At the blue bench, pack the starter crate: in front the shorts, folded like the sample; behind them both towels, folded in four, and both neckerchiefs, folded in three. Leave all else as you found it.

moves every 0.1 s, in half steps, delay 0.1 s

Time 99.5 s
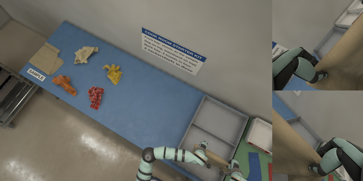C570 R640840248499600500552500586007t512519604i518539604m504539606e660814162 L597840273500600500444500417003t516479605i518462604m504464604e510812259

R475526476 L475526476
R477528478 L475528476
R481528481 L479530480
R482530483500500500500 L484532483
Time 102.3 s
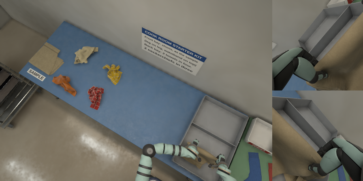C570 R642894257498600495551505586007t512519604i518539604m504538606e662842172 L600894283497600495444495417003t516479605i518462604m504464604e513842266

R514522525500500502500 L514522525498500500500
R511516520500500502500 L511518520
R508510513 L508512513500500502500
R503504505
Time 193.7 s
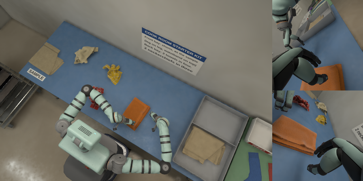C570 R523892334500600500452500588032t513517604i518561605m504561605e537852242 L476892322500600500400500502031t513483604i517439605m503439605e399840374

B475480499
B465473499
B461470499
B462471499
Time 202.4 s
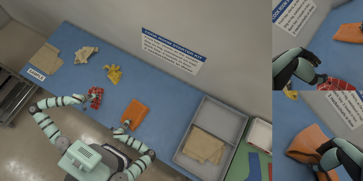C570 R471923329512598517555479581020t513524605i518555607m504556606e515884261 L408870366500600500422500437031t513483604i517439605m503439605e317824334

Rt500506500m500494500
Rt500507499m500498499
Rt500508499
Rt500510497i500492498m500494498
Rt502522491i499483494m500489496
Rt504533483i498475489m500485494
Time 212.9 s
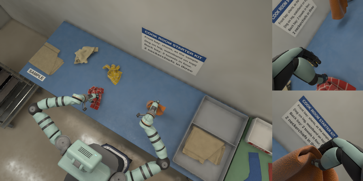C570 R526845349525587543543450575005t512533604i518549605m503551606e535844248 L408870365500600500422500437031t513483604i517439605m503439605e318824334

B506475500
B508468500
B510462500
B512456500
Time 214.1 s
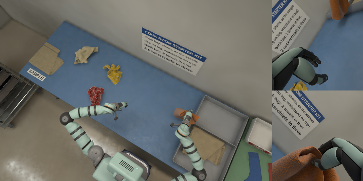C570 R587845332525587543543450575005t512533604i518549605m503551606e595844230 L468870348500600500423500437031t513483604i517439605m503439605e378824316

B518433501
B517436500
B516438500
B515441500
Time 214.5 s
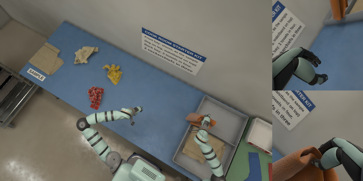C570 R616845323525587543543450575005t512533604i518549605m503551606e624844222 L497870339500600500423500437031t513483604i517439605m503439605e406824307

B514446500
B513451500
B511457501
B510463501
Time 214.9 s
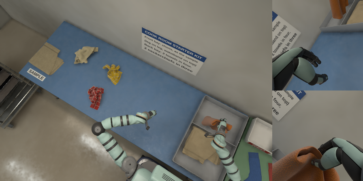C570 R643845315525587543543450575005t512533604i518549605m503551606e653844214 L524870331500600500423500437031t513483604i517439605m503439605e435824298

B508470500
B506476500
B504484500
B502492500
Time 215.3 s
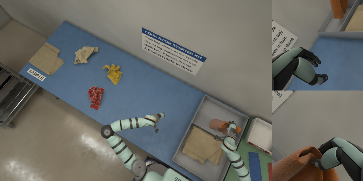C570 R654845312524587543543450575005t512533604i518549605m503551606e662844211 L536870327500600500423500436031t513483604i517439605m503439605e444824296

hold
hold
hold
hold
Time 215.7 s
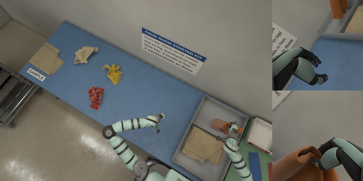C570 R655845311525587543543450575005t512533604i518549605m503551606e664844210 L537870327500600500423500436031t513483604i517439605m503439605e446824295

hold
hold
hold
hold
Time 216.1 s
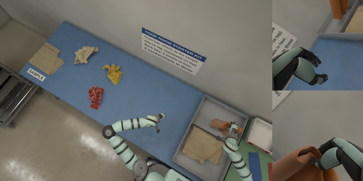C570 R656845311525587543543450575005t512533604i518549605m503551606e664844210 L537870327500600500423500436031t513483604i517439605m503439605e446824295

hold
hold
hold
R503496496498500502500 L511494496
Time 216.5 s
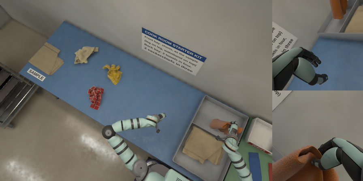C570 R655845311525587543543450575005t512533604i518549605m503551606e664844210 L537870327500600500423500436031t513483604i517439605m503439605e446824295

R507496495 L523488494500502500500
R511496496495500503500 L537484494500506500500
R515494494493500505500 L548482491500506500500
R515494494493500505500 L552480492500506500500
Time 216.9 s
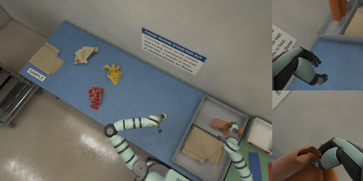C570 R657845311523589540544454577005t512533604i518549605m503551606e664842210 L543868326500600499421499439031t513483604i517439605m503439605e453824300

R515494492493500505500 L552478490502506500500
R515494492491502505500 L552478490502506498500
R513494494491502503500 L550480492500506498500
R513494494493500503500 L550480492500506500500
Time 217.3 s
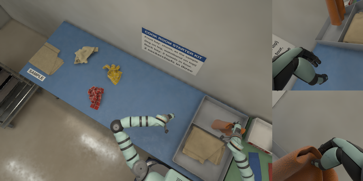C570 R661844310520592534546460579005t512533604i518549605m503551606e664841210 L555864325500600500418500442031t513483604i517439605m503439605e463824306

R513494494493500505500 L550480492500506500500
R515494494491500505500 L550480492500506498500
R515496494491500505500 L550480492500506498500
R513496494493502505500 L550480492502506498500
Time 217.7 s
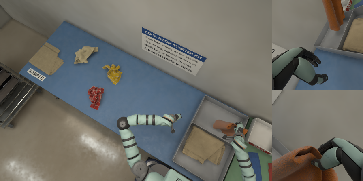C570 R664844309517594529547466581005t512533604i518549605m503551605e664839211 L565860324500600499416499445031t513483604i517439605m503439605e471824309

R513494494493502505500 L550480492502506498500
R513494494491500505500 L550480492500506500500
R513494494491500505500 L550480492500506500500
R513494494493500505500t506533481m501487494 L550480490500506498500
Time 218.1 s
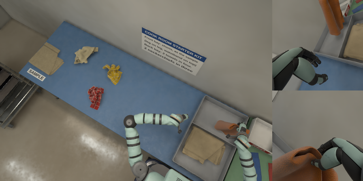C570 R667844308513597522549474583005t512532604i518549605m503551605e663837212 L578856322499600500413499450031t513483604i517439605m503439605e485822312

R513494494493500505500 L548480491500506498500
R513494494491500503500 L548480491
R513496494491502503500 L550480492502504500500
R513496496491502505500 L550480492502506498500
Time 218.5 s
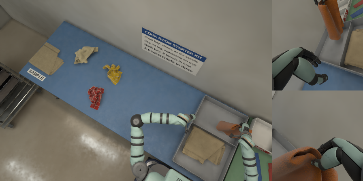C570 R670844307510598517550480584005t512532604i518548605m504550605e663836213 L588853321500600499412500453031t513483604i517439605m503439605e494821313

R513494496493500505500 L550480492500506498500
R513494494493500505500 L548480493500506498500
R513494494493500505500 L546480493500506498500
R509494495493500503500 L537484494500506500500
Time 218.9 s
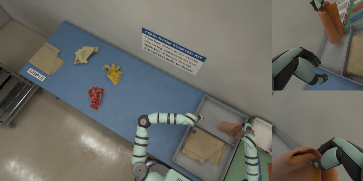C570 R674844307506599511551487585005t512532604i518548605m504550605e662835214 L600849320500600500410500457031t513483604i517439605m503439605e506820311

R505496497496502501500 L525488494
R500496498 L511492496
R498494498498500500500 L500496498
hold
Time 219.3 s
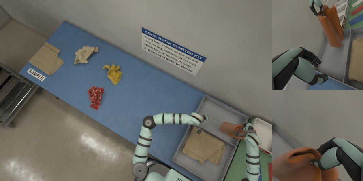C570 R676843306505600508552491585005t512532604i518548605m504550605e661834216 L606847319499600500409499460031t513483604i517439605m503439605e512819310

hold
hold
hold
L496496499
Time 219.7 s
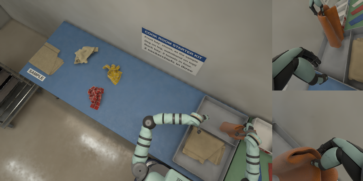C570 R676843306505600507552491585005t512532604i518548605m504550605e661833216 L606847319500600500409500459031t513483604i517439605m503439605e512820310

R494496499
hold
hold
hold
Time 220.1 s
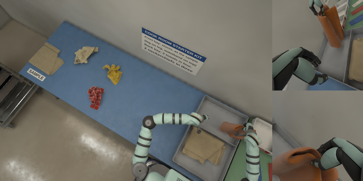C570 R675843306505600507552491585005t512532604i518548605m504550605e661833216 L606847319500600500409500459031t513483604i517439605m503439605e512820310

hold
hold
hold
hold
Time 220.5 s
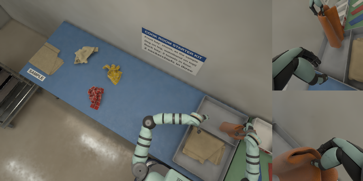C570 R675843306505600507552491585005t512532604i518548605m504550605e661833216 L606847319500600500409500459031t513483604i517439605m503439605e512820310

hold
hold
hold
hold
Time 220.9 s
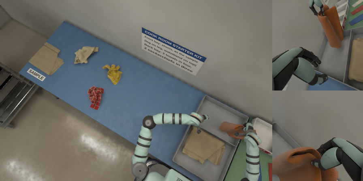C570 R675843306505600507552491585005t512532604i518548605m504550605e661833216 L606847319500600500409500459031t513483604i517439605m503439605e512820310

hold
hold
hold
hold
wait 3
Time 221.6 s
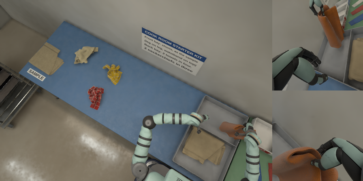C570 R675843306505600507552491585005t512532604i518548605m504550605e661833216 L606847319500600500409500459031t513483604i517439605m503439605e512820310

hold
hold
hold
R498498498 L496500499
R498512500e501518508 L498512502e505520507
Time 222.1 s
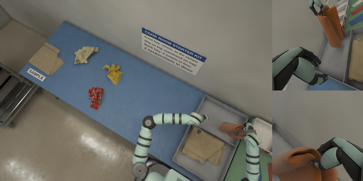C570 R675843306505600507552491585005t512532604i518548605m504550605e661833216 L606847319500600500409500459031t513483604i517439605m503439605e512820310

R500532502e506542513 L500530502e508544513
R502546502498500502500e510558514 L500548502e509562520
R500550502e512562512 L500552502e507566521
R498546500e515558508 L498546500500500500500e507560519
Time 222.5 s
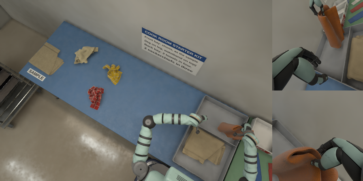C570 R676852307504600506552493585005t512532604i518548605m504550605e662841217 L606856320500600500409499459031t513483604i517439605m503439605e513828313

R497536495e515550506 L497536495e505552517
R493518491502500498500e513542508 L495522491e508546515
R493500491e507524507 L493502493e505528509
R495490495 L495492495502500498500
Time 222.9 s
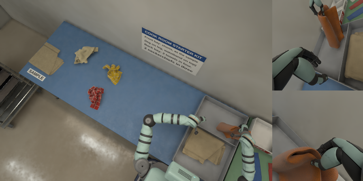C570 R676860307505600507552491585005t512532604i518548605m504550605e666853218 L606864320500600499409499459031t513483604i517439605m503439605e513839317

hold
hold
hold
L498500500
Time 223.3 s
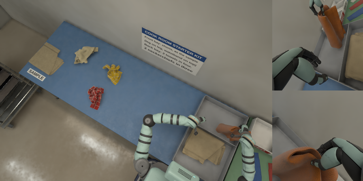C570 R675859306505600507551491585005t512532604i518548605m504550605e666853218 L606863319500600501409501459031t513483604i517439605m503439605e513840317

R498500500
hold
R495498493
R494498489
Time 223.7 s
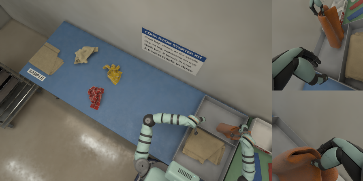C570 R675859306505600507551491585005t512532604i518548605m504550605e666853218 L606863319500600500409500459031t513483604i517439605m503439605e513840317

R490502484498500502500
R489504478495500503500
R488506476493500503500
R486506475493500503500
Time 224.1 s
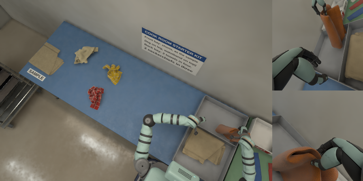C570 R674861303503600505552494585005t512532604i518548605m504550605e668853215 L606863319500600500409500459031t513483604i517439605m503439605e513840317

R486506474495500503500
R486506474495500503500
R489506478495500503500
R494506489495500503500
